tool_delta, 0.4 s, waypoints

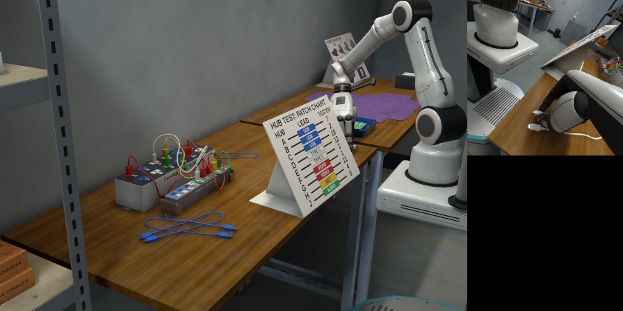R 443 645 1829, 19 98 -10, -38 -2 -92, 0, tips 18 49 176, 24 75 177, 9 64 89, -15 61 80, -31 59 72. Base. Camera 1560, 0 36 93, 100 -1 0

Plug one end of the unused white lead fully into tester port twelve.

R496516453500498502500t500510498i501491497m500500500r500501500l501500500
